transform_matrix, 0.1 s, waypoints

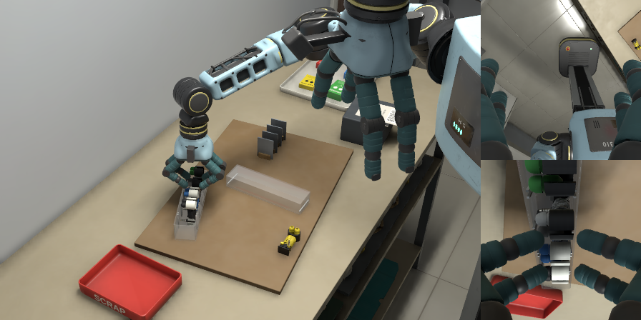R 500 -411 73, 6 15 -99, -91 40 0, 24, tips 19 -20 109, 19 20 109, -19 20 109, -19 -20 109. L 462 196 634, 0 0 -100, 0 -100 0, 112, tips 19 66 131, 19 -66 131, -19 -66 131, -19 66 131. Base. Camera 766 705 1040, -25 -75 -61, -95 32 0
right matrix: -0.400 -0.914 0.059 0.500 -0.903 0.405 0.145 -0.411 -0.157 0.005 -0.988 0.073; gripper: 0.024; thumb: 0.019 -0.020 0.109; index: 0.019 0.020 0.109; middle: -0.019 0.020 0.109; ring: -0.019 -0.020 0.109
left matrix: 1.000 0.000 0.000 0.462 0.000 -1.000 0.001 0.196 0.000 -0.001 -1.000 0.634; gripper: 0.112; thumb: 0.019 0.066 0.131; index: 0.019 -0.066 0.131; middle: -0.019 -0.066 0.131; ring: -0.019 0.066 0.131
base: 0.000 0.000 0.000

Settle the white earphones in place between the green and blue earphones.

right matrix: -0.407 -0.911 0.062 0.500 -0.900 0.411 0.144 -0.412 -0.156 0.003 -0.988 0.072; gripper: 0.019; thumb: 0.019 -0.016 0.110; index: 0.019 0.015 0.109; middle: -0.019 0.015 0.109; ring: -0.019 -0.015 0.109
left matrix: 1.000 0.000 0.002 0.462 0.000 -1.000 0.000 0.196 0.002 0.000 -1.000 0.633
base: 0.000 0.000 0.001
